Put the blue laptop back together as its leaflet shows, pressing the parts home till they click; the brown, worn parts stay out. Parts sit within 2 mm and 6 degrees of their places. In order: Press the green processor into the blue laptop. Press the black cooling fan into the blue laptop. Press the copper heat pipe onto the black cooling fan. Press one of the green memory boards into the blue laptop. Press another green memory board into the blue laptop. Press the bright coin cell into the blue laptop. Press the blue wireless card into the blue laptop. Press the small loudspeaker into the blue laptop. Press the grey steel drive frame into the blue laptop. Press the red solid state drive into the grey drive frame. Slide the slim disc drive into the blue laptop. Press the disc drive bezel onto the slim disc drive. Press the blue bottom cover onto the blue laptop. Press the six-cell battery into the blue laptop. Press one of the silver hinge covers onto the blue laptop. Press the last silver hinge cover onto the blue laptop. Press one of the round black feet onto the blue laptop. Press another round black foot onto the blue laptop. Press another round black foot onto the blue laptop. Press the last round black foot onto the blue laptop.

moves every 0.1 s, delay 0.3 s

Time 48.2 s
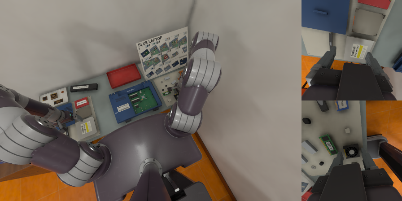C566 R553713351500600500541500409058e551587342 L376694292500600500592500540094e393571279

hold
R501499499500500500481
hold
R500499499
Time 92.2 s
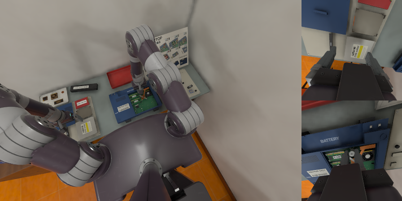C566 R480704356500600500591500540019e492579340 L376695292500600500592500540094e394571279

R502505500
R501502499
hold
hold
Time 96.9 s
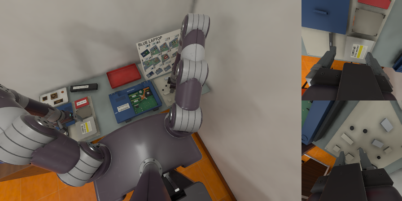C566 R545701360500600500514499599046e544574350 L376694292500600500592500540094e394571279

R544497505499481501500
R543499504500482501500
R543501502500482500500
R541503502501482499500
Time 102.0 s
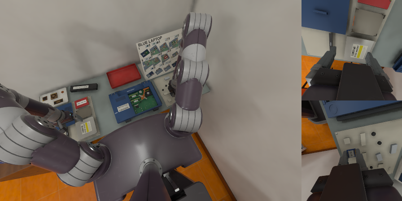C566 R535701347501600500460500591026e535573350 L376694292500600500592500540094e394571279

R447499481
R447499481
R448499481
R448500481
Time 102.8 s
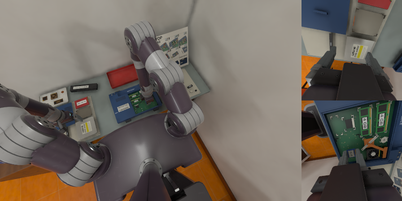C566 R489701331501600501460500591026e487573333 L376694292500600500592500540094e394571279

R485507495
R496502498
hold
hold
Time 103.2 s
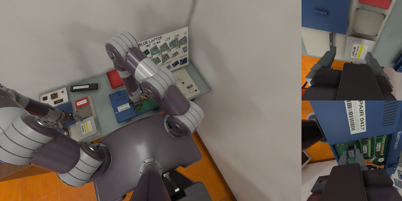C566 R476703327501600500460500592026e478576326 L376694292500600500592500540094e395571279

hold
hold
hold
R502500501
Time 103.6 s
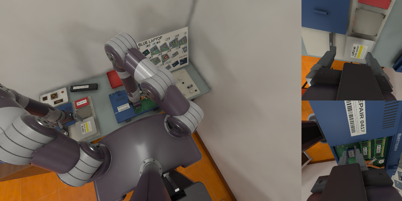C566 R475703326500600500460500591026e477576326 L376694292500600500592500540094e394571279

hold
hold
R501499499
hold
hold
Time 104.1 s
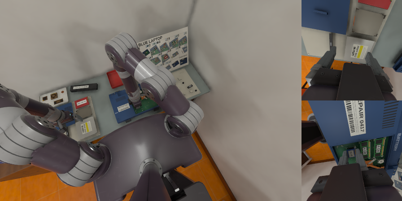C566 R476704327500600500460500591026e478576326 L376694292500600500592500540094e394571279

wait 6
R502504500
R502508500500499500500
R502508500
R501505500
hold
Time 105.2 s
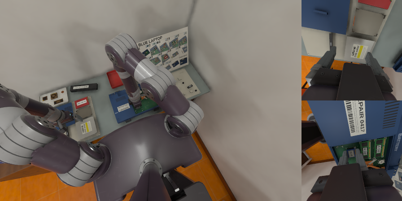C566 R476705327500600500459500591026e477578327 L376694292500600500592500540094e394571279

hold
R501500499500500500506
hold
hold
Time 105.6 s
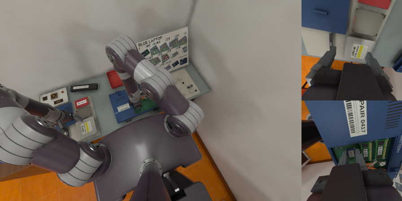C566 R476707327500600500459500591026e477579327 L376694292500600500592500540094e394571279

hold
hold
R501497500
R501495500
hold
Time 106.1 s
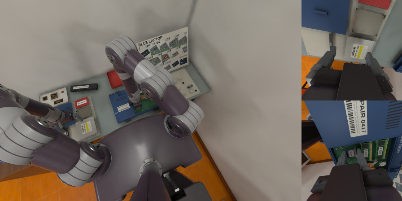C566 R476707327500600500459500591032e477579327 L376694292500600500592500540094e394571279

R501498499
R501499499500500500468
hold
R501499500
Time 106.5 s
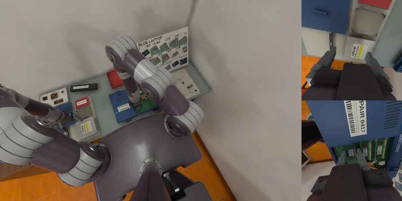C566 R476706327500600500459500591032e477578326 L376694292500600500592500540094e394571279

hold
R502500500
R502504499
R501508498
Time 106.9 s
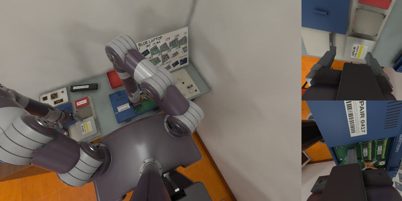C566 R476706327500600500459500591000e477578326 L376694292500600500592500540094e394571279

R501510499
R501512499
R501513499
hold
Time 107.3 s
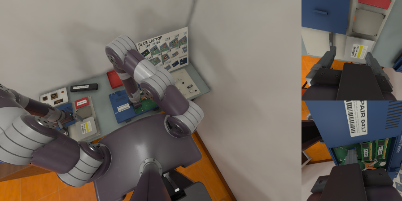C566 R475707327500600500459500591000e476580327 L376694293500600500592500540094e394571280

hold
R500500501500500500510
R500500501500500500505
hold
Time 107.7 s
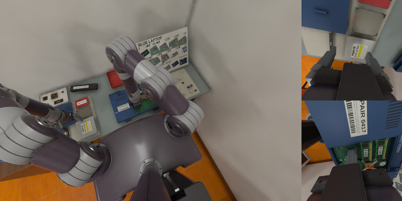C566 R475707328500600500459500591000e476580328 L376694293500600500592500540094e394571280

hold
hold
R509489500
R519480503500499500534
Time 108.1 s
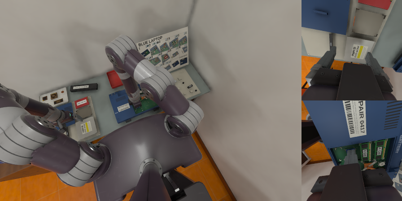C566 R475707327500600500459500591000e477579327 L376694292500600500592500540094e394571279

R532484510
R545494517500499500500
R550499521500498500500
R551500522500498500500
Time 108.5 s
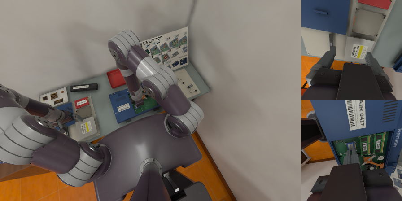C566 R483701330500600500458500591034e484574330 L376694292501600500592499540094e394571279

R551499521
R551499521500499499500
R551500521501498499500
R551500521501498499500
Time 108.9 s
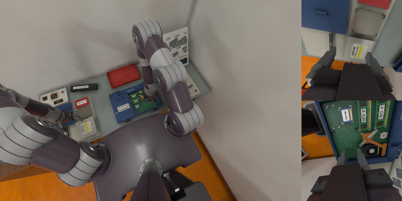C566 R504701339499600500456500590034e504574343 L376694292500600500592500540094e394571279

R551500522
R551499523500499499500
R551499522500498499500
R548499521
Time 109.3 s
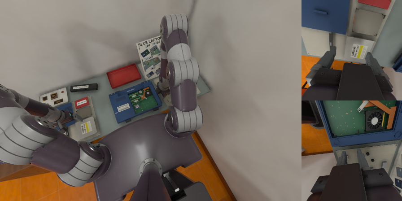C566 R526701349499600500454500589034e527574350 L376694292500600500592500540094e394571279

R540499518501499499500 L500500499
R532499514
R528498514501499500500
R531499515
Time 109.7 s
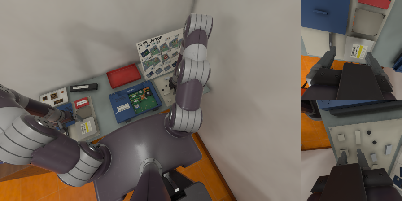C566 R546702357500600499452500588034e545574349 L376694292500600500592500540094e393571279

R540499519500499500500
R548500521500498500500
R550501521
R545505519501499499500
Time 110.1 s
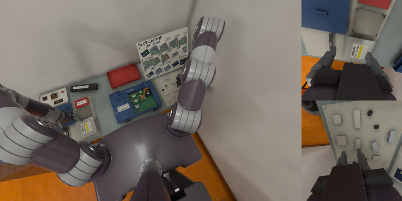C566 R561701365499600500451500587034e556576348 L376694292500600500592500540094e394571279

R531514512501499499500
R516518506
R506511502
hold
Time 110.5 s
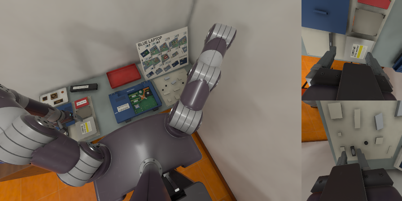C566 R578705373499600500449500586034e566583346 L375694292500600500592500540094e393571279

hold
hold
hold
hold
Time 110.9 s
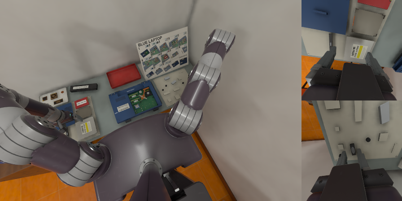C566 R580708373500600500449500586034e568586347 L376694292500600500592500540094e393571279

R499499499
hold
hold
hold
hold
